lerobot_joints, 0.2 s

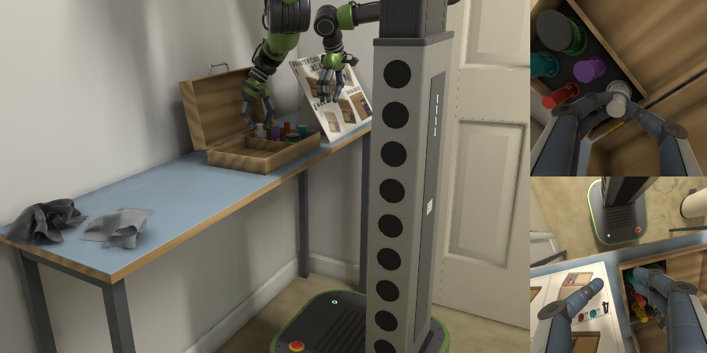R joints -17 -39 122 -26 -94 -67, 203 -207 158, 2 21 -98, 9 97 21, 41, tips 0 -29 145, 12 28 146, -12 29 147. L joints -51 12 64 -37 -82 -77, 394 -78 79, -4 -4 -100, 71 70 -6, 14, tips 0 15 144, 12 -16 146, -12 -15 146. Torso joints 845. Base. Camera -477 1200 443, 53 -78 -33, -84 -54 -4
{"right_j1.pos": -16.9, "right_j2.pos": -38.8, "right_j3.pos": 121.7, "right_j4.pos": -25.9, "right_j5.pos": -93.6, "right_j6.pos": -67.3, "right_grip.pos": 32, "right_thumb_x.pos": 0.0, "right_thumb_y.pos": -29.4, "right_thumb_z.pos": 145.1, "right_index_x.pos": 11.5, "right_index_y.pos": 28.1, "right_index_z.pos": 146.2, "right_middle_x.pos": -11.5, "right_middle_y.pos": 29.2, "right_middle_z.pos": 146.7, "left_j1.pos": -51.2, "left_j2.pos": 11.6, "left_j3.pos": 64.2, "left_j4.pos": -36.9, "left_j5.pos": -82.1, "left_j6.pos": -76.6, "left_grip.pos": 11, "left_thumb_x.pos": 0.0, "left_thumb_y.pos": 15.5, "left_thumb_z.pos": 143.7, "left_index_x.pos": 11.5, "left_index_y.pos": -16.2, "left_index_z.pos": 145.8, "left_middle_x.pos": -11.5, "left_middle_y.pos": -15.3, "left_middle_z.pos": 146.4, "t1.pos": 844.9, "forward.pos": 0.0, "left.pos": 0.0, "turn_left.pos": 0.0}

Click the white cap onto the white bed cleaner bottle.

{"right_j1.pos": -16.9, "right_j2.pos": -38.8, "right_j3.pos": 121.6, "right_j4.pos": -25.9, "right_j5.pos": -93.6, "right_j6.pos": -67.3, "right_grip.pos": 33, "right_thumb_x.pos": 0.0, "right_thumb_y.pos": -29.7, "right_thumb_z.pos": 145.2, "right_index_x.pos": 11.5, "right_index_y.pos": 27.9, "right_index_z.pos": 146.1, "right_middle_x.pos": -11.5, "right_middle_y.pos": 29.7, "right_middle_z.pos": 146.5, "left_j1.pos": -51.2, "left_j2.pos": 11.6, "left_j3.pos": 64.1, "left_j4.pos": -36.9, "left_j5.pos": -82.1, "left_j6.pos": -76.5, "left_grip.pos": 12, "left_thumb_x.pos": 0.0, "left_thumb_y.pos": 16.5, "left_thumb_z.pos": 143.7, "left_index_x.pos": 11.5, "left_index_y.pos": -17.2, "left_index_z.pos": 145.8, "left_middle_x.pos": -11.5, "left_middle_y.pos": -16.3, "left_middle_z.pos": 146.4, "t1.pos": 844.9, "forward.pos": -0.1, "left.pos": -0.1, "turn_left.pos": 0.0}
